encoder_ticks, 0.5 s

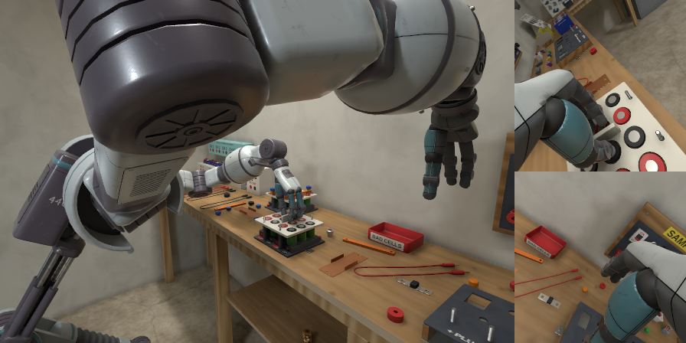R joints 59 119 -21 103 115 -55 2, 583 -636 312, 0 0 -100, 100 0 0, 119, tips 21 -14 152, 30 130 154, 6 130 155. L joints 102 20 -60 105 87 -80 -19, 621 -148 104, 0 -1 -100, 12 99 -1, 26, tips 22 -35 154, 30 -81 155, 6 -81 154. Torso joints 341. Base. Camera -54 -834 464, 60 77 -20, 78 -62 -3
2717,3397,1814,3215,3362,1427,2070,119,21,-14,152,30,130,154,6,130,155,3204,2279,1367,3242,3041,1137,1828,26,22,-35,154,30,-81,155,6,-81,154,341,0,0,2048

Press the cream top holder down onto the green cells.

2716,3397,1814,3215,3361,1427,2070,119,21,-14,152,30,130,154,6,130,155,3218,2275,1377,3240,3052,1125,1836,27,22,-34,154,30,-82,155,6,-81,154,341,0,0,2048
